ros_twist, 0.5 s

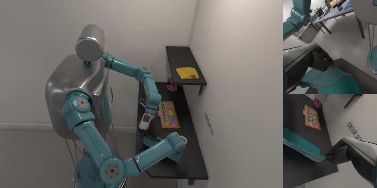R 550 -239 148, 0 0 -100, 64 77 0, 0, tips 13 44 124, 22 49 125, 4 49 126. L 364 -130 148, 0 0 -100, 34 94 0, 0, tips 9 -53 118, 20 -40 120, 11 -60 128. Base. Camera 345 -793 961, 0 79 -61, 100 2 3

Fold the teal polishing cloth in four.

right_twist: {linear: {x: -0.017, y: -0.031, z: -0.046}, angular: {x: 0.00, y: 0.00, z: 0.00}}
right_gripper: {position: 0.000}
right_thumb: {thumb_x: 0.000, thumb_y: 0.000, thumb_z: 0.000}
right_index: {index_x: 0.000, index_y: 0.000, index_z: 0.000}
right_middle: {middle_x: 0.000, middle_y: 0.000, middle_z: 0.000}
left_twist: {linear: {x: -0.017, y: -0.031, z: -0.047}, angular: {x: 0.00, y: 0.00, z: 0.00}}
left_gripper: {position: 0.000}
left_thumb: {thumb_x: 0.000, thumb_y: 0.000, thumb_z: 0.000}
left_index: {index_x: 0.000, index_y: 0.000, index_z: 0.000}
left_middle: {middle_x: 0.000, middle_y: 0.000, middle_z: 0.000}
cmd_vel: {linear: {x: 0.000, y: 0.000}, angular: {z: 0.000}}
